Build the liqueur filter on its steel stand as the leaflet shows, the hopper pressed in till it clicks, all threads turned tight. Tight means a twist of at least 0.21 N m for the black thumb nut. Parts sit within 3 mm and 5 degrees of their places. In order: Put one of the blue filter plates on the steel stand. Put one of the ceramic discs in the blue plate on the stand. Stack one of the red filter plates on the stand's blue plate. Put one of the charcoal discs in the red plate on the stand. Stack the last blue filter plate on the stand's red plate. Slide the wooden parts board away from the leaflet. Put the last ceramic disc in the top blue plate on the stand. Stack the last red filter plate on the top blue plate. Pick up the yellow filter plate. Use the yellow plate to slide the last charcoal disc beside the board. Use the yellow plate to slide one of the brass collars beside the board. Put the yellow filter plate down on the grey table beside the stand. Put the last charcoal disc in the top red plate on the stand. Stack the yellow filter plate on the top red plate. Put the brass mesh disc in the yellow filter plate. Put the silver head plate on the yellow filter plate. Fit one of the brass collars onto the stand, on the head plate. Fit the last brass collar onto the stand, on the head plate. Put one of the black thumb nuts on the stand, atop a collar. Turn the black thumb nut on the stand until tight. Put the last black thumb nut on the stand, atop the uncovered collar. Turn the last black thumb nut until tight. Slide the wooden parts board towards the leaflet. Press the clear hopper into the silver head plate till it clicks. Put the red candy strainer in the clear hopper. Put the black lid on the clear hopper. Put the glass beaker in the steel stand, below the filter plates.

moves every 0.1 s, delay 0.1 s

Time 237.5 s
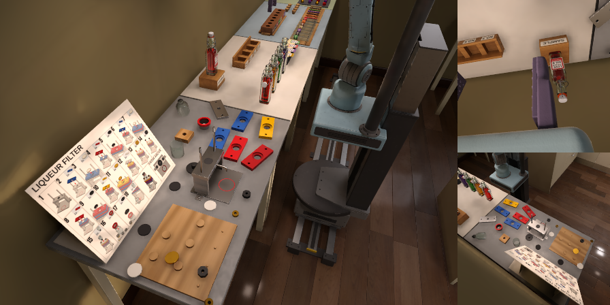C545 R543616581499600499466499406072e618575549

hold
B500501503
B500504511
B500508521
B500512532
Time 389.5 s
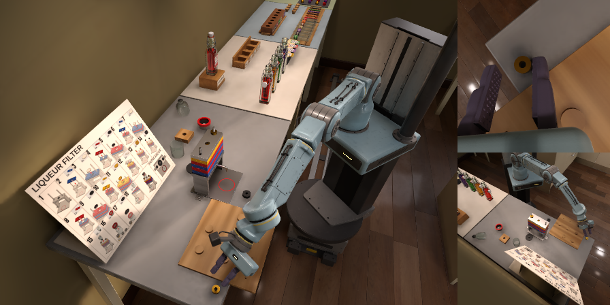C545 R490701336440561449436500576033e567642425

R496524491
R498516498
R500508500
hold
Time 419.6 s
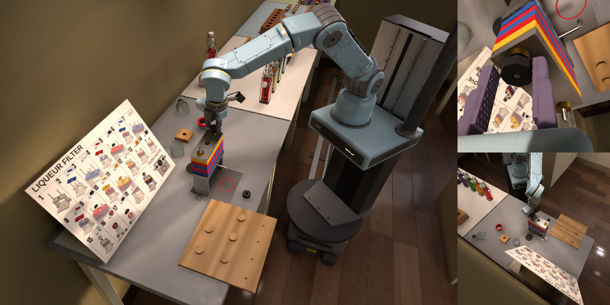C545 R491664440500600500580500440035e565586459

R499500501
R498500501
hold
R498500501500502500500
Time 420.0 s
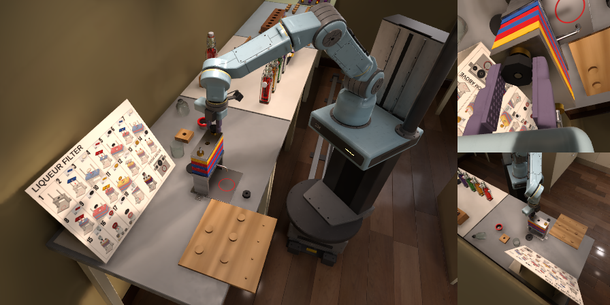C545 R491664440500600500582500443027e565585460

R498500500500512500492
R497500499500525500500
R495500499500540500500
R494500498500551501500
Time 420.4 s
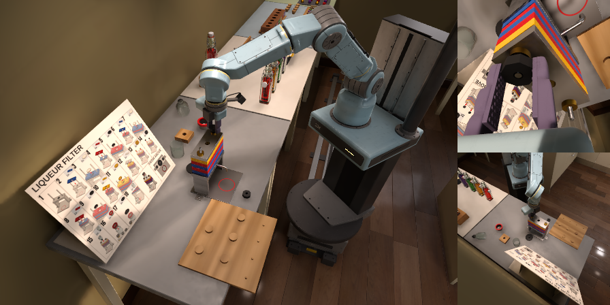C545 R490664439500600500565500424027e565586458

R493500499501557501500
R493499501501557501500
R493499502501557501500e500515482
R493499503501557501500e500516482
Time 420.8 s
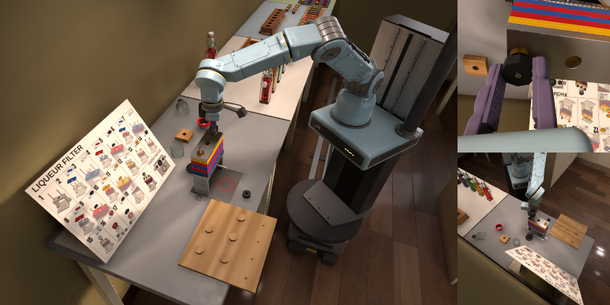C545 R487664439500600499488500401027e565591452

R494499504501558501500e500515484
R495499505501557501500e500515485
R496499506501558501500e500516485
R497499507501557501500e501515486
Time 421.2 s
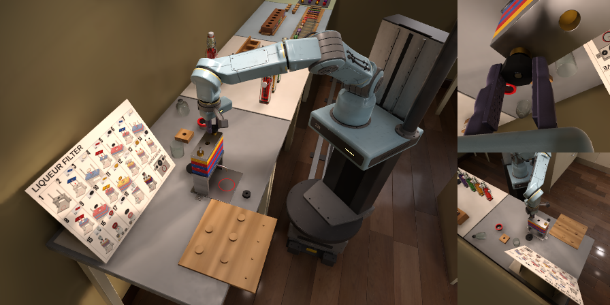C545 R485664440500600500424500435027e565598445

R498499507500557501500e501515486
R500499507501556501500
R501499507501556502500
R502498506501557502500
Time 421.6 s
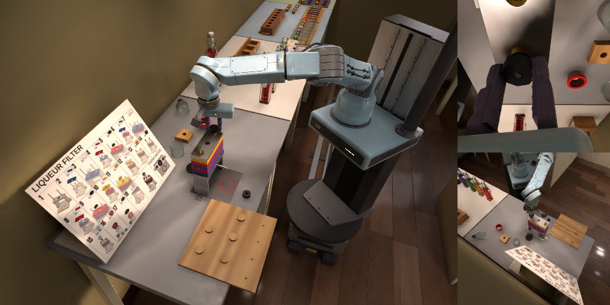C545 R485664443501600500401501514027e565604440

R503498505501557501500
R504498504501556501500
R505498503501556502500e504522484
R505498502501556502500e504524484
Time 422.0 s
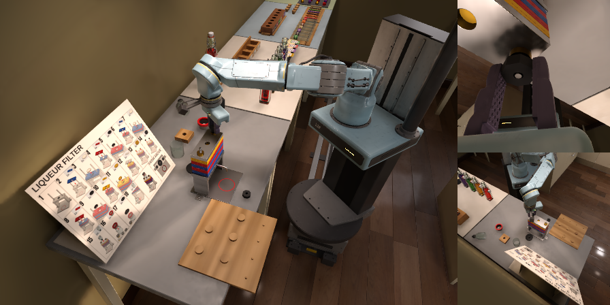C545 R486664445501600499454501589027e566611434

R506498501501557501500e503524486
R505498499501556501500
R505498498501557501500
R504498497501552501500
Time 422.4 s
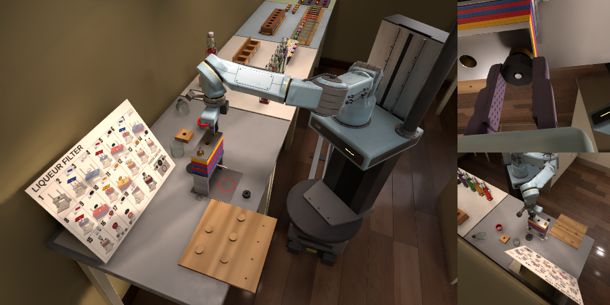C545 R489664445501600499537500593027e568621428

R502498498501533501500
R500498499501511501500
R499498500501502501500
hold
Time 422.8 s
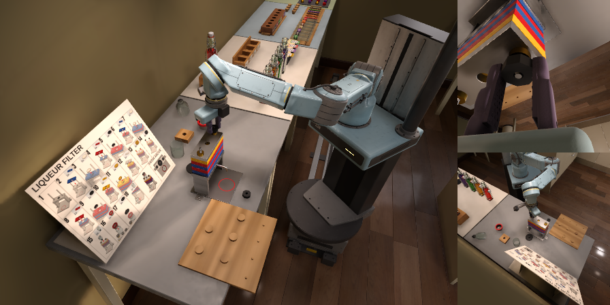C545 R490664444501600499570500571027e568627426

hold
R499499500501499501510
R500499500501499501508
R501499501
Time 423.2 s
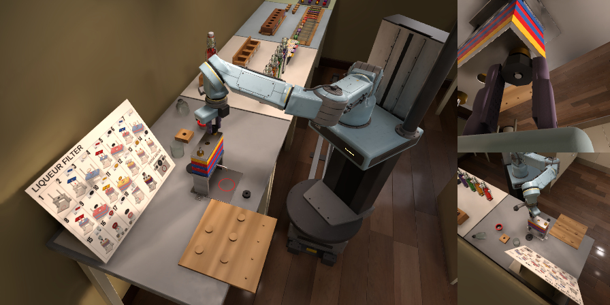C545 R490664445500600500571500571032e568628426

R501499502500497500500
R500499503500487500500
R498500504500475499500
R495501503500459499500
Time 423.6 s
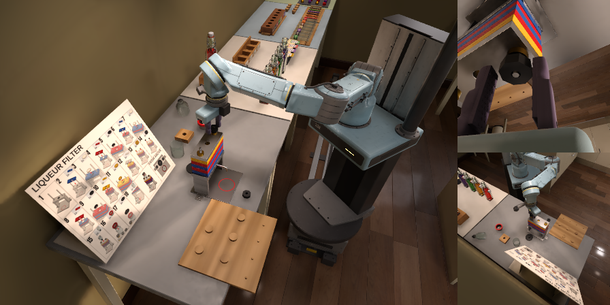C545 R490664445500600500560500580036e569626426

R492500503500448500500e497480510
R492500502500442500500
R492500500500442499500
R492500498500440499500
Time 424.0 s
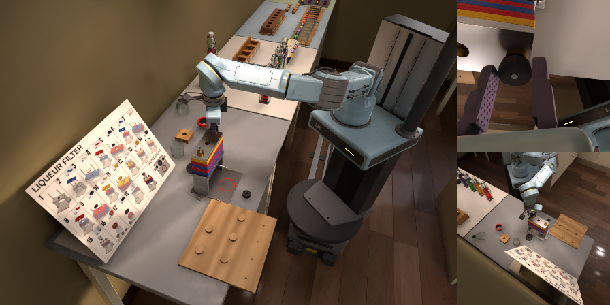C545 R487664446500600500487500599035e568618430

R492500496500442499500
R493500494500441499500e496483515
R495499494500442499500e496486513
R497500493500442499500
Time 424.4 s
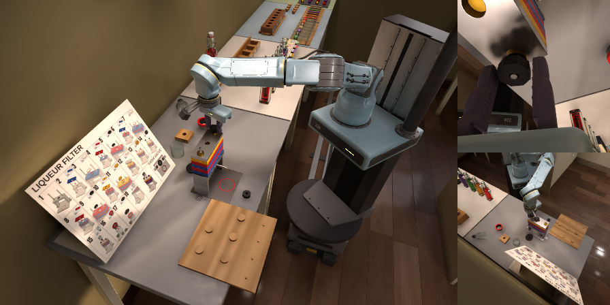C545 R484664445500600500421500562035e565608437

R498500492500441500500
R500500492500442499500
R502500491500441499500
R503500493500442499500
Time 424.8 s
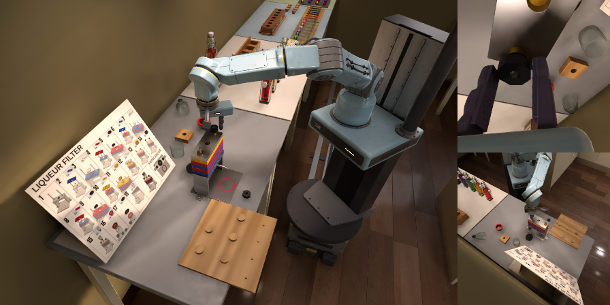C545 R484664441500600500402500478035e564602443

R505500494500441499500e503487510
R507500495500442499500
R508500495500442499500
R508500499500443500500
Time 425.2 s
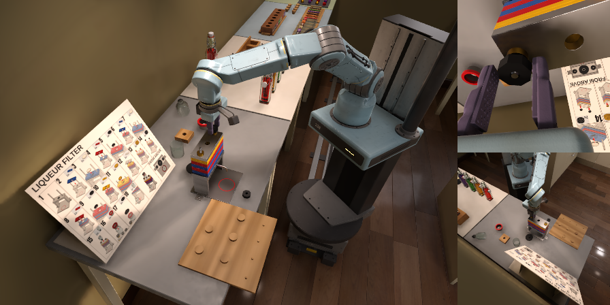C545 R486664438500600500465500406035e565595448

R508500500500442500500
R508500502500442499500
R507500503500441499500
R507500505500442500500e500488516
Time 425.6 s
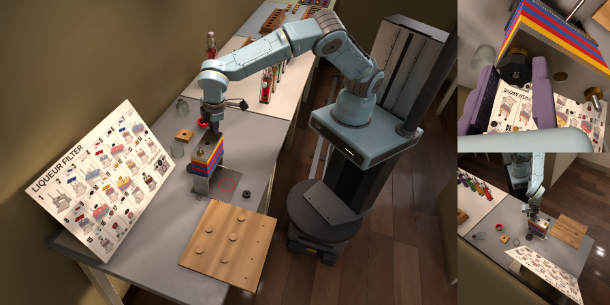C545 R490664439500600500550500414035e565588455

R506500506500443500500
R504500507500443499500
R502500509500446499500
R500500505500464500500
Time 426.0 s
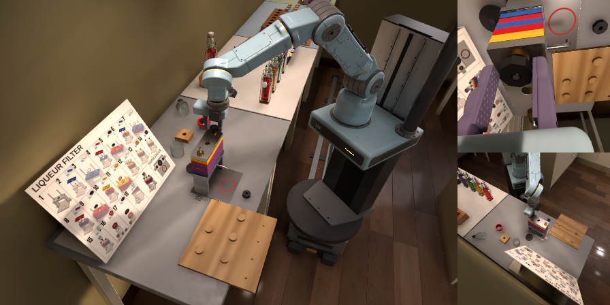C545 R492664441500600500596500471035e564584463

R499499501500488500486
R498500500
R498501501
hold
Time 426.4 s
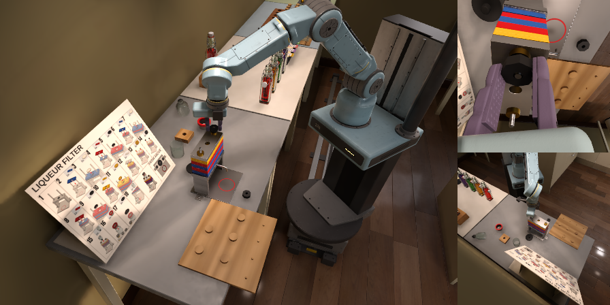C545 R491664442500600500600500503027e563583467

R499500500500502500500
R499500499500511500492
R498500498500524501500
R497500496500539501500
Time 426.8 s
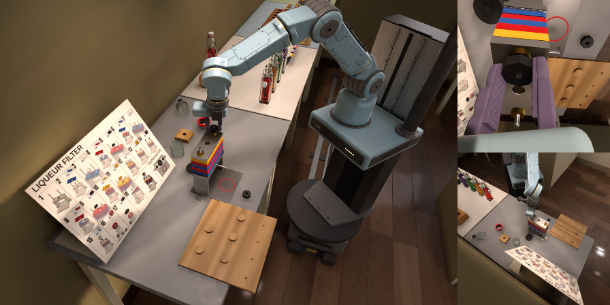C545 R491664442500600500600500492027e563583466

R496500495500551501500e504508480
R495500496500556501500
R494500496501560501500
R493500498501561501500
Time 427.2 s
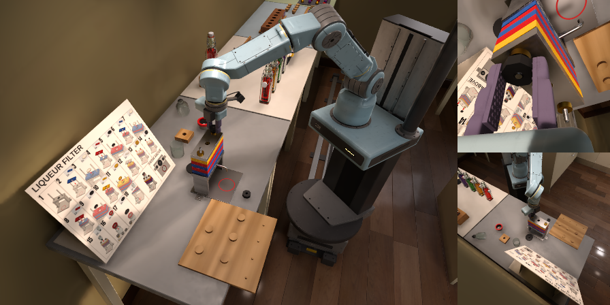C545 R490664439501600500567499426027e565586459

R492500499501560501500
R492500501501560502500
R492500502501560502500e501516480
R493500504501560501500e501517480
